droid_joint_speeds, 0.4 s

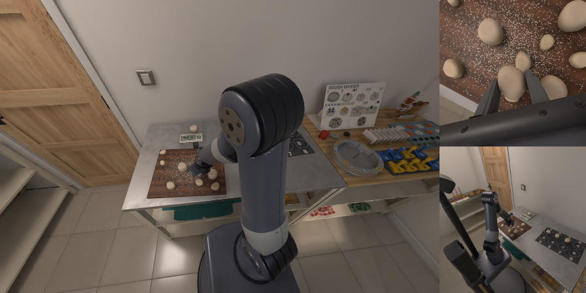R joints -23 26 117 20 13 -30, 426 178 89, 35 24 -91, 56 -83 0, 41. Torso joints 543. Base. Head -10 48. Camera 18 140 707, 66 -12 -74, -18 -98 0

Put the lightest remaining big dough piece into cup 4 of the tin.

[0.64, 0.02, -0.06, 0.23, 0.10, -0.40, 0.64, 0.000, 0.000, 0.000, 0.000, 0.00, 0.00]
